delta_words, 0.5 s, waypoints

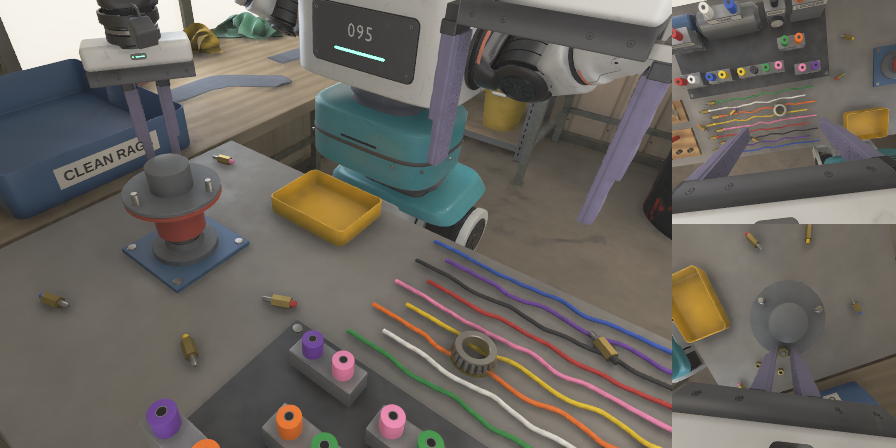R -249 337 587, 0 100 0, -93 0 -37, 24. L 157 208 337, 0 100 0, -77 0 63, 128. Base. Camera 1326, 1 62 79, 100 -2 0

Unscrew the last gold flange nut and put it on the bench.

R down 7 cw 45 L right 0 B500500500
